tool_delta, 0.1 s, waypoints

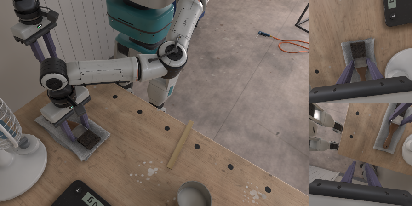R -353 549 616, 0 100 0, -45 0 -90, 38. L -222 640 386, 0 100 0, -59 0 -80, 50. Camera 665, 4 78 62, 100 -5 0

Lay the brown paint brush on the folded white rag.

R500500500 L500500499500500500520
